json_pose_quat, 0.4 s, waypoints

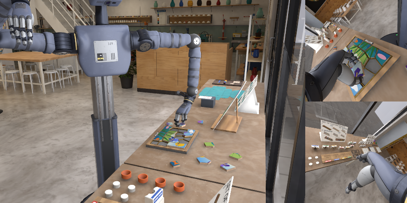R 479 -340 639, 0 0 -100, 100 0 0, 96, tips 15 -12 123, 21 106 124, 4 106 125, -13 107 122, -28 104 102. L 154 439 74, 0 0 -100, -50 87 0, 45, tips 15 -15 124, 24 -77 126, 7 -74 125, -10 -42 58, -22 -42 52. Camera 1532 -256 696, -90 33 -29, 35 94 -1
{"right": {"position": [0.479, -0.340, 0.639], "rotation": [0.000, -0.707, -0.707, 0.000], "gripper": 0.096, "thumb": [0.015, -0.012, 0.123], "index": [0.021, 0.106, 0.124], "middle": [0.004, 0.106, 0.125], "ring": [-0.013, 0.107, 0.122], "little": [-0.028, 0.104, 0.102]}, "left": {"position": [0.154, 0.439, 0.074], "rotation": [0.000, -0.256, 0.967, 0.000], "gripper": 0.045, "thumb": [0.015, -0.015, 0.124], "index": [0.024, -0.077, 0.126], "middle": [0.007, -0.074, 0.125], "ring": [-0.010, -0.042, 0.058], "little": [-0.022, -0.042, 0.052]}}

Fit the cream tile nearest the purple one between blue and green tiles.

{"right": {"position": [0.479, -0.340, 0.638]}, "left": {"position": [0.184, 0.417, 0.058], "rotation": [0.002, -0.437, 0.899, -0.001], "gripper": 0.031, "thumb": [0.016, -0.022, 0.124], "index": [0.024, -0.071, 0.125], "middle": [0.006, -0.071, 0.125], "little": [-0.021, -0.042, 0.052]}}
